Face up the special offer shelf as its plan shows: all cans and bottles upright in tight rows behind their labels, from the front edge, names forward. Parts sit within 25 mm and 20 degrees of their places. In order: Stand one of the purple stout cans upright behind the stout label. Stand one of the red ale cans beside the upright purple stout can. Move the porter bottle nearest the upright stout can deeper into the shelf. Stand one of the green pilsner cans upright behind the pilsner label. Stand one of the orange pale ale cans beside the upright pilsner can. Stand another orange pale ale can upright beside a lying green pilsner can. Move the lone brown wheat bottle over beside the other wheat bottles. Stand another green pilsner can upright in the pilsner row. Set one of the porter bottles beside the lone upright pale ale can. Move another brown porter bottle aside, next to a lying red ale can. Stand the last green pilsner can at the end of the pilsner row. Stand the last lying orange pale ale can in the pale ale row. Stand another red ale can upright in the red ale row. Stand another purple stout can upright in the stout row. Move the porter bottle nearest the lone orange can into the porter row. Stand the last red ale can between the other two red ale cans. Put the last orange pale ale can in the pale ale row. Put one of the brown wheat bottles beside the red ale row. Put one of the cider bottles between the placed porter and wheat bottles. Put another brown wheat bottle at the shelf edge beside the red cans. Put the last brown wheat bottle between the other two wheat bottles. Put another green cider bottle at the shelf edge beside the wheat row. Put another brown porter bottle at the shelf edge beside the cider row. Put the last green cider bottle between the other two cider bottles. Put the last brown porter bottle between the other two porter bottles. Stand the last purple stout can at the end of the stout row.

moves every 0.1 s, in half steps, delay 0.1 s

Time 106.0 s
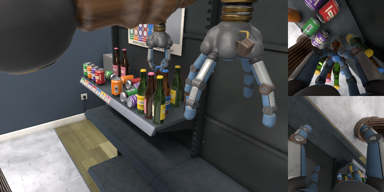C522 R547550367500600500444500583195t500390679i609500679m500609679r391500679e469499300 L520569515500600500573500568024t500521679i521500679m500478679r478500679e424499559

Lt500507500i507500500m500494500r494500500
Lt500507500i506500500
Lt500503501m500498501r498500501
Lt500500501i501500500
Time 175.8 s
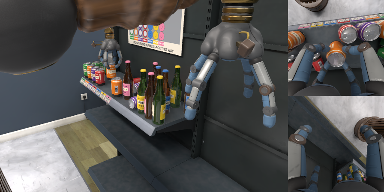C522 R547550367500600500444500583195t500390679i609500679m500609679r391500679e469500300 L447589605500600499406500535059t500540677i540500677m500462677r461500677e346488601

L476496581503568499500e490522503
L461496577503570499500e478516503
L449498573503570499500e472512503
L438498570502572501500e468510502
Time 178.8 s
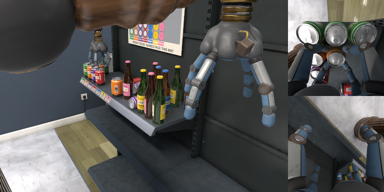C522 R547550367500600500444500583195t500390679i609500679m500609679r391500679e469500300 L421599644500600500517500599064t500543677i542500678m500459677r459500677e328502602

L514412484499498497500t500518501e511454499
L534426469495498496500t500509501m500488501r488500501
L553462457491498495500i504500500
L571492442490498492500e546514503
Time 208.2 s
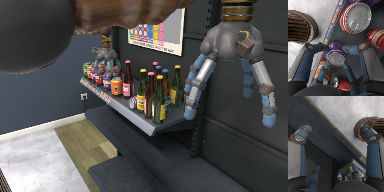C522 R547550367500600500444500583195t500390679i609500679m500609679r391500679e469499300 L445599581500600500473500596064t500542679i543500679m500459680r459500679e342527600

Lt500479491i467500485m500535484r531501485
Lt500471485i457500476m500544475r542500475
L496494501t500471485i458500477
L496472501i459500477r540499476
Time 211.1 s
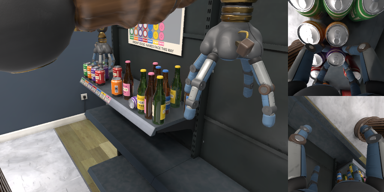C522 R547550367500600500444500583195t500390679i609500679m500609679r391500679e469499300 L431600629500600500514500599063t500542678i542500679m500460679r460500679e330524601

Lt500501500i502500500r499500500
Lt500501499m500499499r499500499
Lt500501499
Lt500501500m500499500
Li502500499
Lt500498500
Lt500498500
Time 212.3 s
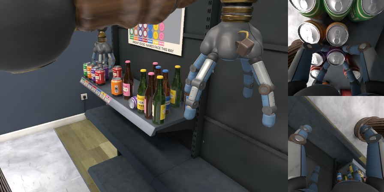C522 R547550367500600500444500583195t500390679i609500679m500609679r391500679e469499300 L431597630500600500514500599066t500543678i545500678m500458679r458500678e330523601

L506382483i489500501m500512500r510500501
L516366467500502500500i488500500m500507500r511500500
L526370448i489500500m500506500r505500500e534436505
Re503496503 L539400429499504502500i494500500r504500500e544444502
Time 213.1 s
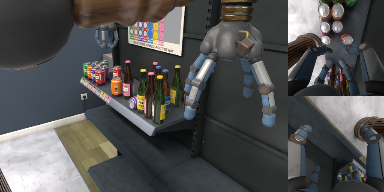C522 R547550367500600500444500583195t500390679i609500679m500609679r391500679e469498300 L444558607500600501517499599041t500538677i525500676m500477676r477500676e340502603

L566500377498506499500t500501503i508500505m500490505r490500505e589500488
L566498377498506499500t500490496i486500493m500513493r514500493e590498485
L565498379498504499500t500499500i502500501m500498501r498500501e594500479
L563498384498504499500t500498501e598504474
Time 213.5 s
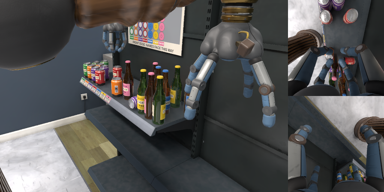C522 R547550367500600500444500583195t500390679i609500679m500609679r391500679e469499300 L460558579500600501521499598037t500532677i524500677m500476677r476500677e358501600

Re507508505 L560500394498504499500t500501503e595502469
L550500409t500501501i502500501m500498501r498500501e577498472
L539500425499504497500t500499501i502500501m500498501r498500501
L528498442t500499500
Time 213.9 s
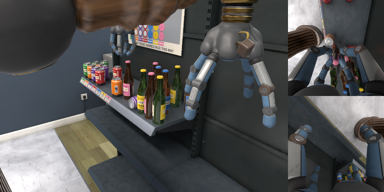C522 R547550367500600500444500583195t500390679i609500679m500609679r391500679e469500300 L474558555499600500523500597040t500531679i528500679m500472678r472500679e377501594

L518498460i502500500r498500500
L507498479m500499500
L501498492500500500500
hold
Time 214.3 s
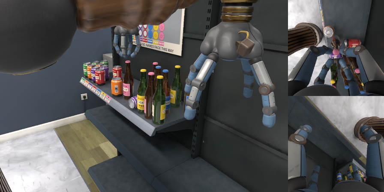C522 R547550367500600500444500583195t500390679i609500679m500609679r391500679e469499300 L479558546500600500524500597040t500530679i529500679m500471679r470500679e385501591

hold
hold
L497514501
L498532499
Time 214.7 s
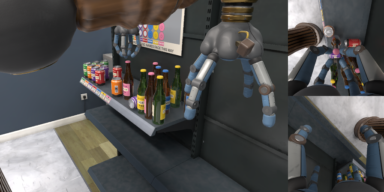C522 R547550367500600500444500583195t500390679i609500679m500609679r391500679e469499300 L479558545500600500524500597040t500530679i530500679m500470679r470500679e386501591

L498544499e505522498
L497548501t500498500i498500500m500503500r502500500e501522498
L496534501t500492500i492500500m500508500r508500500e500518500
L494516500t500495500i496500500m500505500r505500500
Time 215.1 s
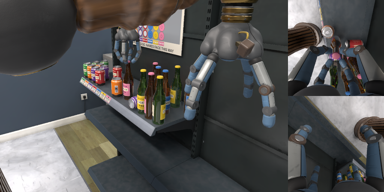C522 R547550367500600500444500583195t500390679i609500679m500609679r391500679e469499300 L480567545500600500524500597040t500530679i530500679m500471679r470500679e386506591

Lt500495500i495500500m500506500r505500500
Lt500495500i495500500m500506500r505500500
Lr505500500
Lt500495500i495500500m500506500r505500500
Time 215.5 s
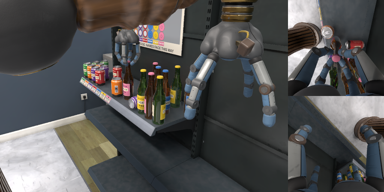C522 R547550367500600500444500583195t500390679i609500679m500609679r391500679e469500300 L479569545500600500524500597025t500522679i523500679m500478679r477500679e385506591

Lt500501500i495500500m500501499r500500499
Lt500494497i492500496m500510495r509500496
Lt500483490i477500486m500525484r525500485
Lt500477487i471500480m500532479r532500480
hold
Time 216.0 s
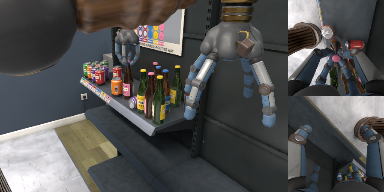C522 R547550367500600500444500583195t500390679i609500679m500609679r391500679e469500300 L479569545500600500524500597021t500520679i519500679m500480679r479500679e385506591

L497494501
L500476513
L502452530t500478486i470500479m500533478r532500479
L507440570500502500500t500475484i467500476m500536474r535500475
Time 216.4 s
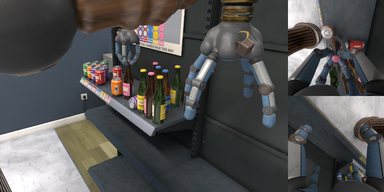C522 R547550367500600500444500583195t500390679i609500679m500609679r391500679e469500300 L480568546500600500524500597019t500519679i519500678m500481679r480500679e385506591

L513444608t500473482i463500473m500540471r539500472e490470505
L516470624500502500500t500472481i462500471m500541469r540500470e488480504
L515502615501502498500e495500502
L509534577m499541469e502518501
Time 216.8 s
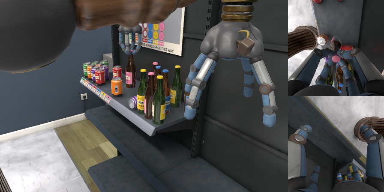C522 R547550367500600500444500583195t500390679i609500679m500609679r391500679e469499300 L483558567500600500526500597019t500519678i518500678m500481679r480500678e382500592

L503546535e503520499
L497546508e505528498
L496528499t500479486i470500479m499533478r532501479e505516498
L496514499t500492496i489500494m500512494r512500494
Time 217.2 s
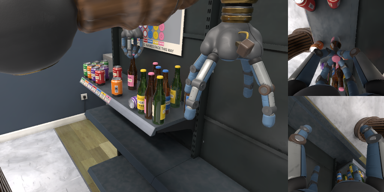C522 R547550367500600500444500583195t500390679i609500679m500609679r391500679e469500300 L485567578500600500526500596019t500519678i518500678m500481679r480500678e381505593

Lt500501500i501500500m500499500r499500500
L496498501t500501500i501500500m500499500
Lt500501499i501500499m500499499r499500499
Lt500501499i501500499m500498499r499500499
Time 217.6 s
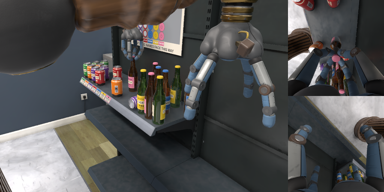C522 R547550366500600500444500583195t500390679i609500679m500609679r391500679e469499300 L485569578500600500526500596023t500521679i521500679m500479679r478500679e381506593

Lt500505499i506500499m500494499r495500499
Lt500507500i507500500m500493500r494500500
Lt500505501m500495501
Li503500501r498500501
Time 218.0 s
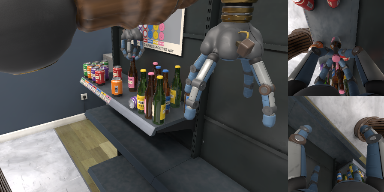C522 R547550367500600500444500583195t500390679i609500679m500609679r391500679e469499300 L485569578500600500526500596032t500526678i525500678m500474678r474500678e381506593

hold
Lm500501500
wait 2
L497460501t500505500i505500500m500495500r495500500
L498424499500498500500t500511500i511500500m500489500r489500500
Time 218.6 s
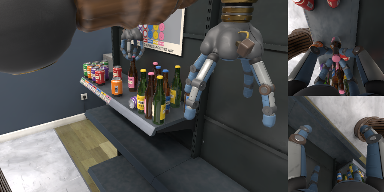C522 R547550367500600500444500583195t500390679i609500679m500609679r391500679e469499300 L485569578500600500526500596036t500528679i528500679m500472679r472500679e381506593

L503410492498486499500t500516500i516500500m500484500r484500500e518452491
L511420487498472499500t500517500i518500500m500482500r482500500
L522454478496454499500t500517500i519500500m500481500r481500500
L531496472496436501500t500517500i519500500m500481500r481500500
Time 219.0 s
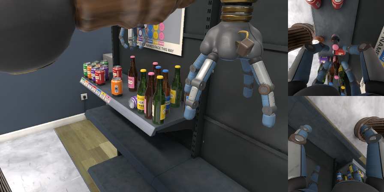C522 R547550366500600500444500583195t500390679i609500679m500609679r391500679e469499300 L487551576501600499511500599072t500547679i545500679m500455679r455500679e383496592

L537528466494422500500t500514500i516500500m500484500r484500500e546514478
L542546464494414500500e539524478
L541566461494412500500e539538478
L541582461492412499500e538550477
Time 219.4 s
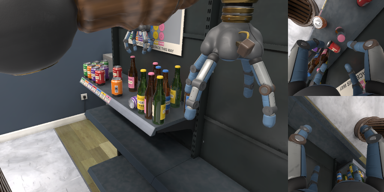C522 R547550367500600500444500583195t500390679i609500679m500609679r391500679e469500300 L497558568502600496451505587106t500563679i563500679m500437679r437500679e391499588

L538594462492416499500e538556475
L538612462491422501500
L533606473494436500500
L520602479494452498500e520560479
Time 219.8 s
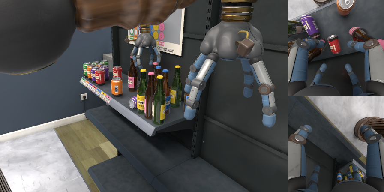C522 R547550367500600500444500583195t500390679i609500679m500609679r391500679e469499300 L507580559503600492409506541107t500563679i564500679m500437679r436500679e399511582

L508584488496472499500
L499566497499490497500
L496544499
L496524501501500498500
